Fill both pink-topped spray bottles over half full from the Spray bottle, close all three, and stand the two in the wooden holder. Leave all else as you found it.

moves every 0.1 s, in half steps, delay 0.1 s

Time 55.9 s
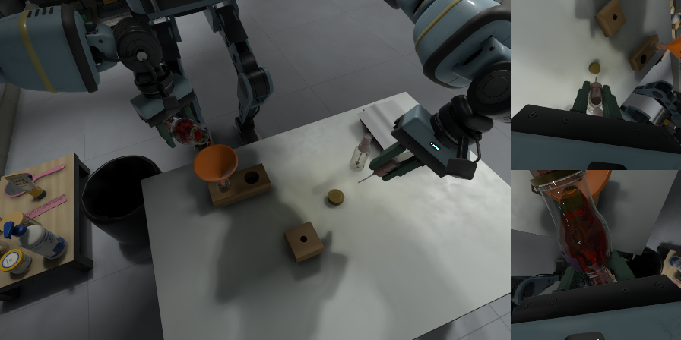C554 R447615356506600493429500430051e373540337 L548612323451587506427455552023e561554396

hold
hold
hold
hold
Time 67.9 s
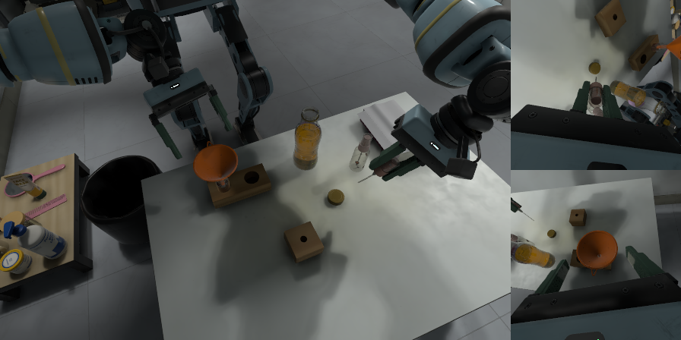C554 R465601340541571442418501443104e377542336 L548612323451587506427455552023e561554395

hold
R501502498
R507510490499502502500
R513520480
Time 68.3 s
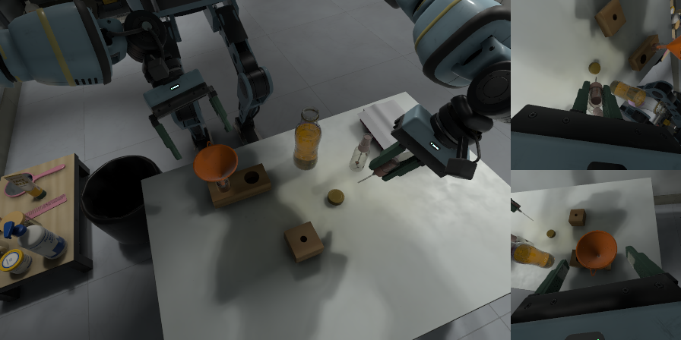C554 R466602339540571441417500444104e378542336 L548612324451587506427455552023e561554395

R519532472
R521538469
R519532472
R513522480
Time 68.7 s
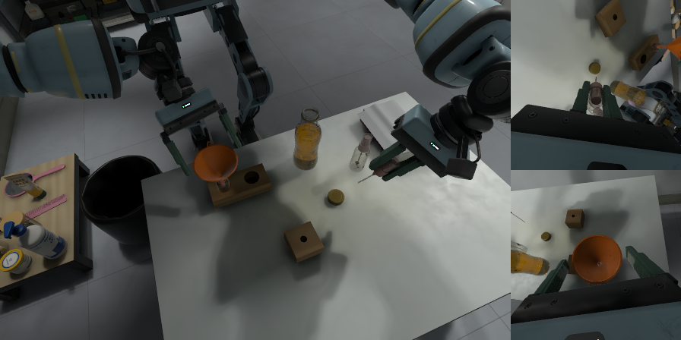C554 R470609332539571441417500444104e381545337 L548612323451587506427455552023e561554395

R507512490
hold
hold
hold
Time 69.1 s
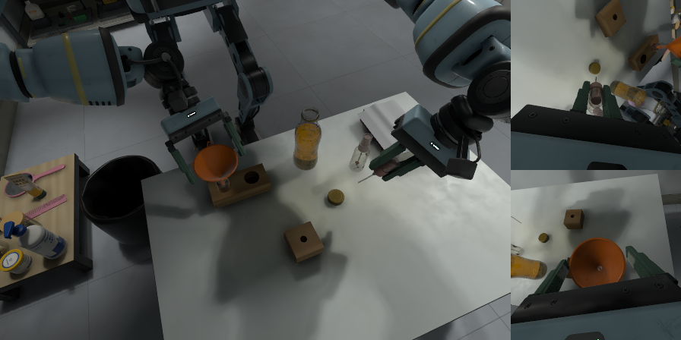C554 R471611331540571441417500444104e382546337 L548612323451587506427455552023e561554395

hold
R498500499500500500482
hold
R500500500
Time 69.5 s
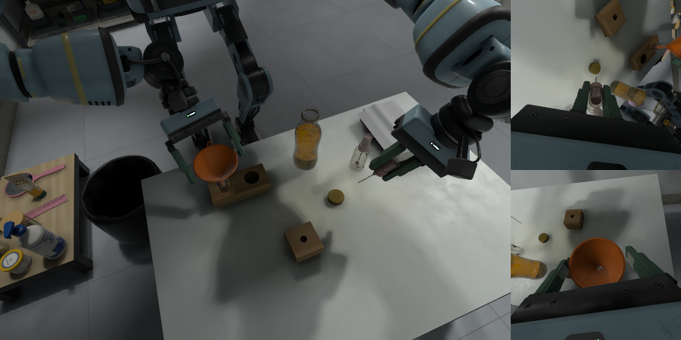C554 R471611331540571441417500444091e382546337 L548612323451587506427455552023e561554395

hold
R500496500
R500480500
R500460500
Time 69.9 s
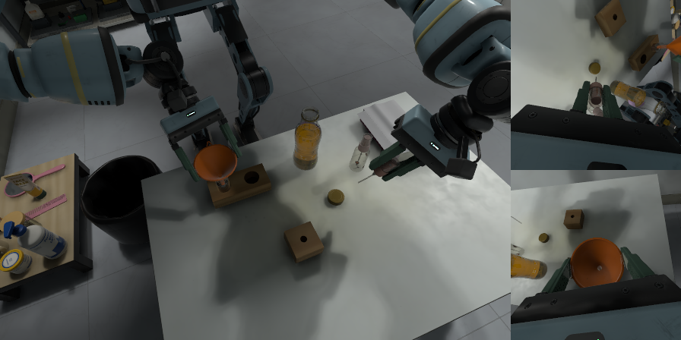C554 R471609331540571441417500444087e381545336 L548612323451587506427455552023e561554395

R502444501
R505436496e504458488
R526444479
R550456460
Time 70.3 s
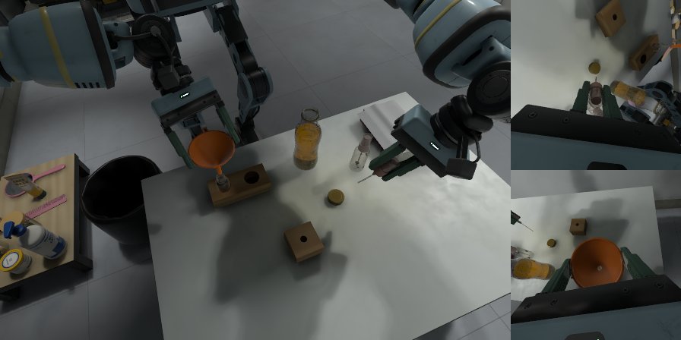C554 R472598330540570441417500444087e381539335 L548612324451587506427455552023e561554395

R570480445
R580502435
R585516431
R585522431500500500500
